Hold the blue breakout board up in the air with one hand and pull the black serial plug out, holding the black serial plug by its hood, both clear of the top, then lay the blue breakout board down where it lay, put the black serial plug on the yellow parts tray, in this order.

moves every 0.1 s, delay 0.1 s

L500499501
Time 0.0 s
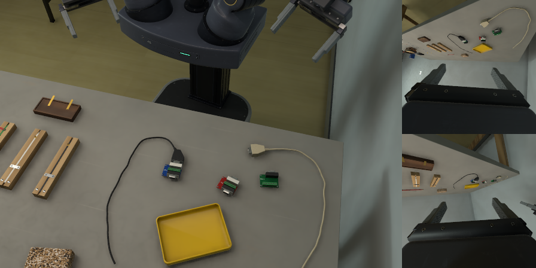C553 R428653454540546421591490541110e412570554 L548635415436556447568510427110e542566499

R503501496499499503500 L498500499497503497500
R506504489499497508496 L496501496492508492494
R512507479498493516500 L492502492486514486500
R517511469496488526495 L487502488480520480493
R522513463495484533500 L485503486477524476500
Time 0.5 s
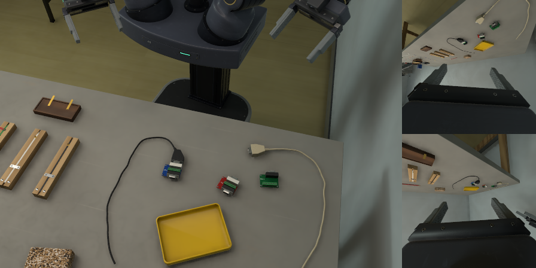C553 R432656446537552423586512550101e409570545 L545636412437558449552483417097e544566500

R524514460496481536495 L484503486476527475493
R523511464497482532500 L486503488479524479500
R520508471498484526500 L488502491483520483500
R516506477498487521500e514500470 L491502494486516486500
R514506477498487519495e531496471 L491501494486515486494
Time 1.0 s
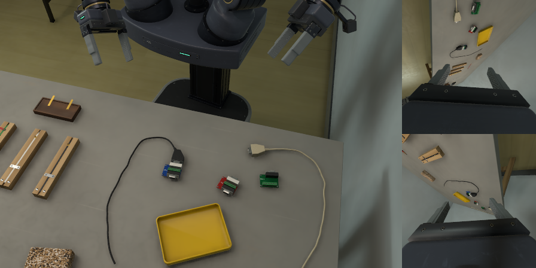C553 R443663428528566430550552569096e410571524 L538638405439563452504442419090e547566499

R516506476499486519500e545494472 L491502493486516486500
R518506475500484521500e552496472 L490502493485518486500
R518506475500484523495e555500474 L489503492485519485493
R522509471500480526500e563506471 L486503491482523482500
R527510465501475529495 L483504489479527479493
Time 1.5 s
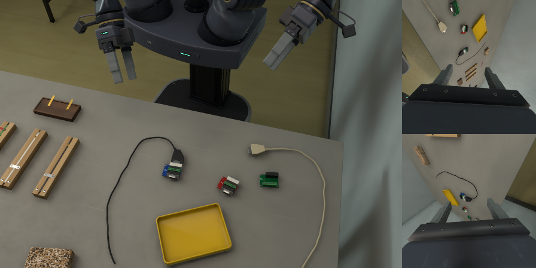C553 R451666416521574436511563577086e430569513 L533640401441566454467428439077e549567497

R529511461503471531500 L483505489477530478500
R529512461504470531495 L482505489477531477493
R529513462504469529500 L481504489477531477500
R529513463505469527496 L480505490478531478495
R528515462507468527500 L479505491478532479500
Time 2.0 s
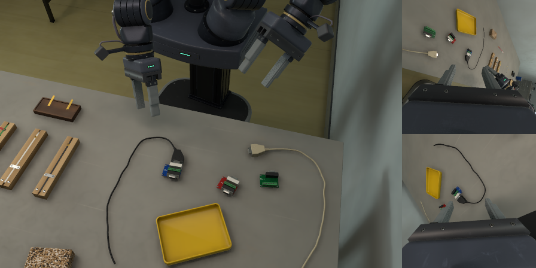C553 R466673395508586450440544567072e461581495 L524642395444571457421438500058e552568492

R527518463508468525500 L481506491479532479500
R525521465508469522500 L481506491479532480500
R521524468508471519500 L480507492480532480500
R514522476506479513500 L483505494484527484500
R506518485503489507500 L488503496489519489500
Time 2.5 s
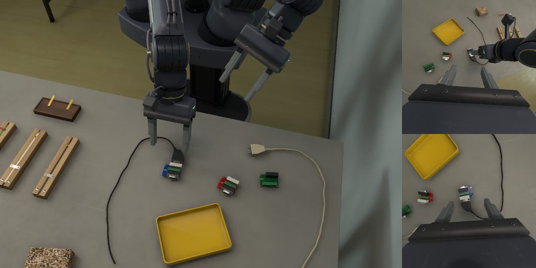C553 R479684377494593465404504526072e470606475 L514646390448576462425480563058e554569484

R502511493500495502500 L494501500493510494500
L498500501497504498500
L499499502
hold
hold
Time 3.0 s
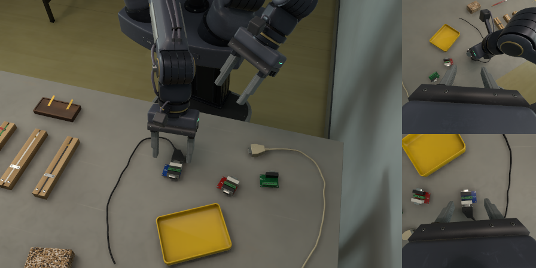C553 R479688374493594465402500519072e470615470 L512647389448577463433491574058e554570482

hold
R500498502
R499498502 L499498503
R499498502
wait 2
R500502500500500500497 L500499501
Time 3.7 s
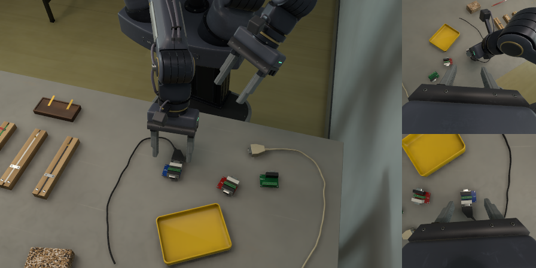C553 R479688374493593465402500519072e470614470 L512647389448577463433490574058e554570482

R499506498500500500494
R499513496
R499516494500500500497
R499516494
R499512495
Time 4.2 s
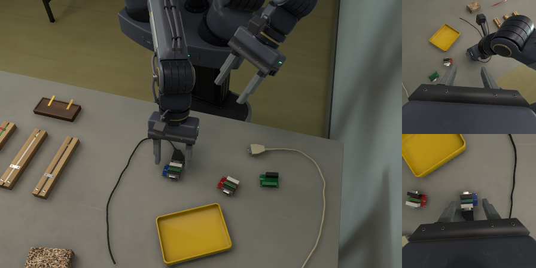C553 R479694372493594466402500520064e469619468 L512647389448577463433490574058e554570482

R499509497
R499507498
hold
hold
hold
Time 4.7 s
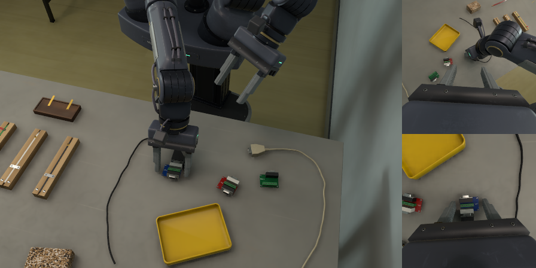C553 R479698370493594466402500520064e469624465 L512647389448577463433490574058e554570482

R500499501500500500468
hold
hold
hold
hold
hold
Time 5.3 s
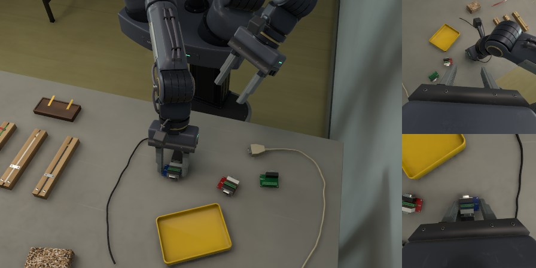C553 R479698370493594466402500520044e469624465 L512647389448577463433490574058e554570482

hold
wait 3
R499490502499501500500
R498481502499503498500
R497473502500510491500
R496473502501519484500 L498499501500500499500
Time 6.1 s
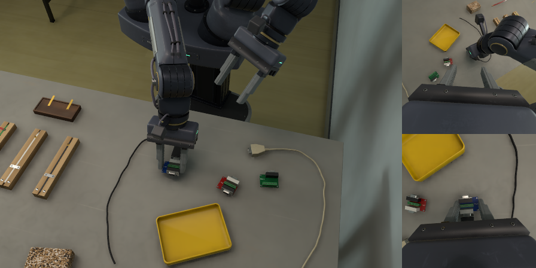C553 R479693370494594465403502523044e469622466 L512647389448577463433490574058e554570482

R494473502501524480500 L493499500498502498500
R492475502502526479500 L485499498496506497500
R488477503503526479500 L475499495494511494500
R485478503505526479500 L466500492492514492500
R483480503506526479500e480489500 L460500491490517490500
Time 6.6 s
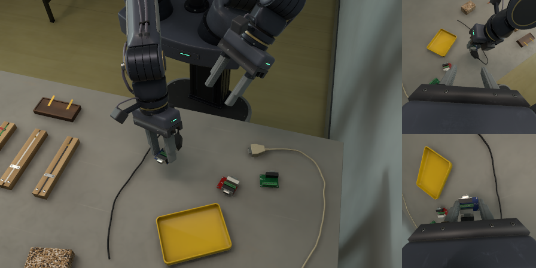C553 R475680371513593467428532562044e460613467 L504647387449578464441499581058e555570479

R481483503507526479500e479492499 L456502490489519490500
R479487504509525479500e477494499 L456504489489520490500
R478488504510525480500 L456507489489520490500
R479490504509522482500 L460510489490518490500
R483493503507517486500 L466512490491516492500
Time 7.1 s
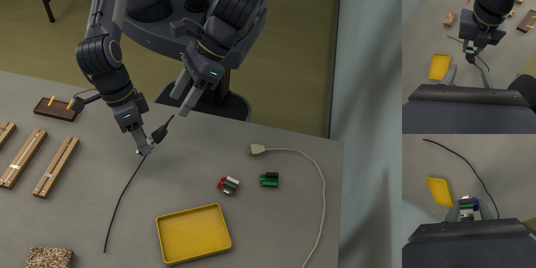C553 R464673372532590470478538590044e449608467 L482650381451580466474524594058e551574464

R489495503505509492500 L475512493493513494500e491511475
R496497502502503497500 L484510495495509496500
L493505498497504498500
hold
hold
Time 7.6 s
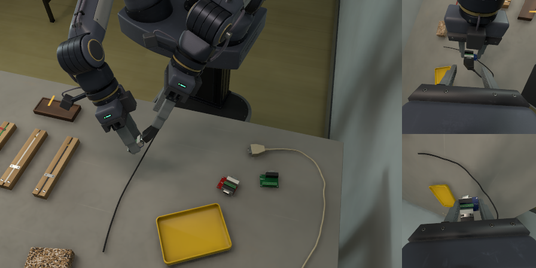C553 R461672372538588471493534594044e443607467 L472655378452581467493534594058e547578454

hold
L498503500
L494507498500500499496
L490512496
L487514494500500499493
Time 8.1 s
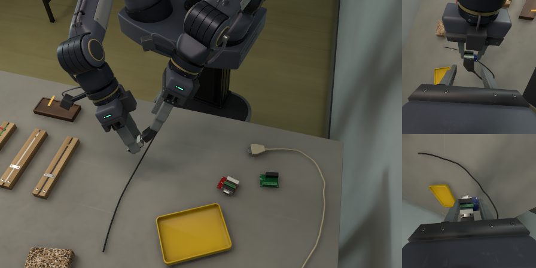C553 R461672372538588471493534594044e443607467 L471657377453582467493534594058e546578453

L487515494
L488514495500500500497
L491511497
L493508498
hold
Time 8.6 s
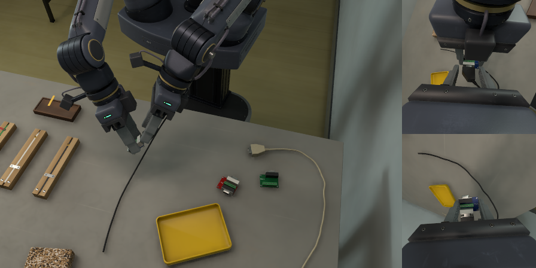C553 R461672372538588471493534594044e443607467 L465664374453582467493534594048e541582446

hold
L500499501
L500499501500500500470
hold
hold
hold
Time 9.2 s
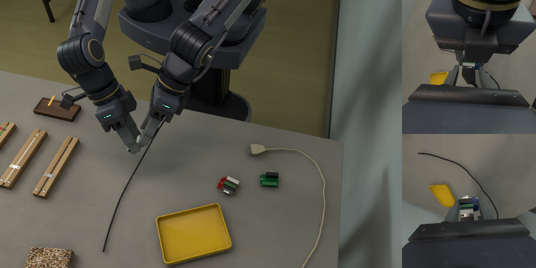C553 R461672372538588471493534594044e443607467 L465665373453582467493534594040e540583445

hold
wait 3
L502497503
L505495504
L507493505
L509492505
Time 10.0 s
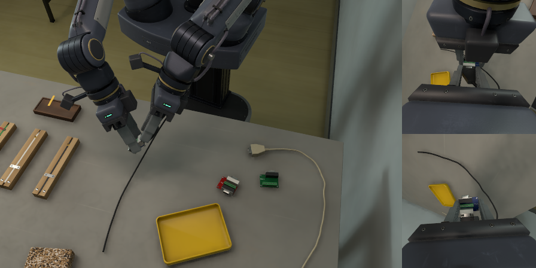C553 R461671372539588471492534594044e444607467 L465664374453582467493534594030e541582445

L511490506
L513489507
L515488507
L512490506
L507493504
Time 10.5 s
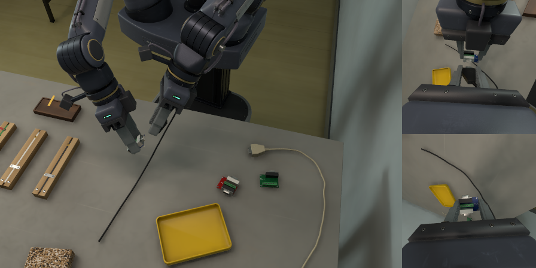C553 R461672372538588471493534594044e443607467 L471661376453582467493534594030e545580450

hold
hold
hold
L504499492501495500500
L509500481502488501500
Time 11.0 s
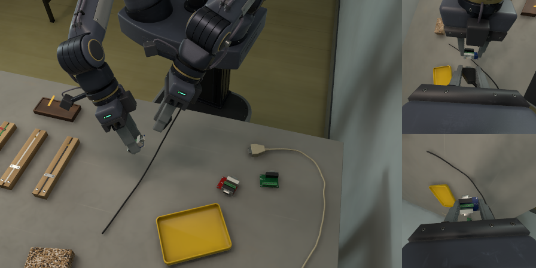C553 R461672372538588471493534594044e443607467 L473659376453582467493534594030e546579451

L515502466503479503500
L519503454503472505500
L520505445503468506500
R501500501499499501500 L520507442502466507500
R506501501497494505500 L519509443501466508500
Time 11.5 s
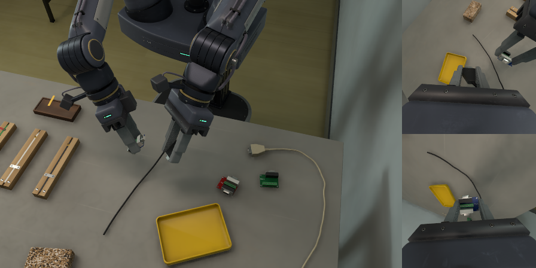C553 R461672372538588471493534594044e443607467 L481661354465581454450526583030e540582445

R512503500494488510500 L519509442500465510500
R517505499492482514500 L519511442498466511500
R520508499491478518500 L519512442497466512500
R520510500491477519500 L518514445496468512500
R519511500491476519500 L517514450495471512500
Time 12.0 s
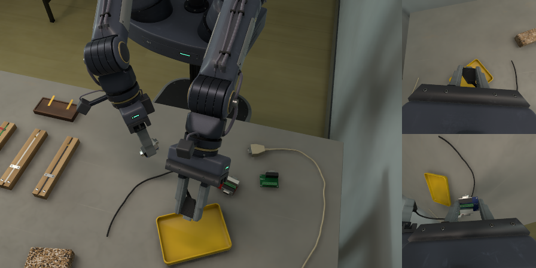C553 R468675371526592469459539582044e450608467 L491668323483576437408512539030e525593432

R516514500493476519500 L513512463495477510500
R516516500494476520500 L509508475496484507500
R513518500496476520500 L505503487498492504500
R511520500496476520500
R507521500497476519500
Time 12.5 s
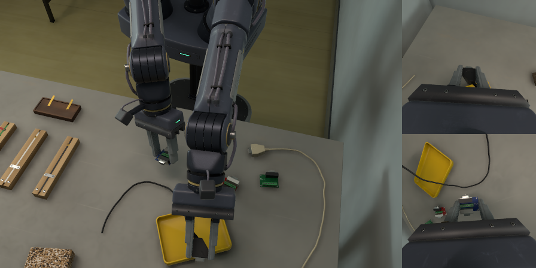C553 R476684370507594467417524551044e462613467 L497672308493571430400500509030e516607423

R506522501498476519500
R503522501500482515500 L499499502
R502522501500488510500
R500517501500494505500
R500511502
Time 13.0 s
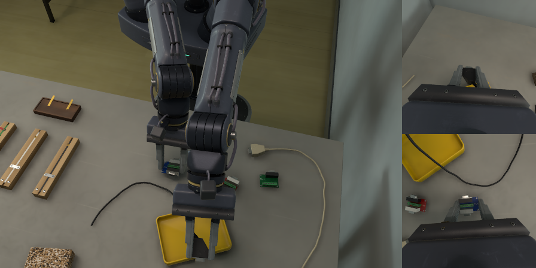C553 R479696370493594465402501520044e468622466 L496673308493571430400500510030e516607423

R500505502
hold
R499499501
hold
R499499501500500500518
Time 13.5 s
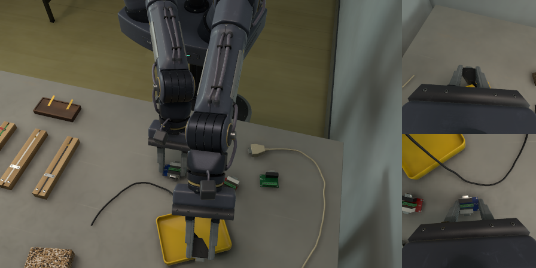C553 R479698370493594465402500520044e469624465 L496673308493571430400500510030e516607423

hold
hold
hold
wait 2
R500498502
R500492504
